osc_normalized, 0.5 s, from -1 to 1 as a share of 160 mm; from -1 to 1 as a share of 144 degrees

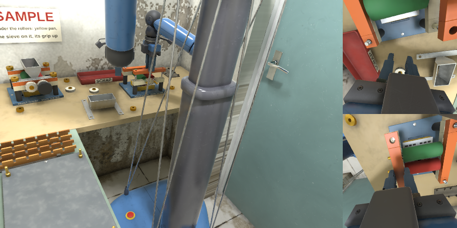R 351 -45 142, 0 -1 -100, 100 0 0, 21. L 431 84 102, 0 0 -100, -92 38 0, 29. Base. Camera -634 500 572, 70 -50 -51, -52 -85 12

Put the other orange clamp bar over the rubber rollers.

[0.008, 0.003, -0.049, 0.000, 0.000, 0.000, 1.00, 0.000, 0.000, 0.000, 0.000, 0.000, 0.000, 0.38, 0.000, 0.000, 0.000]
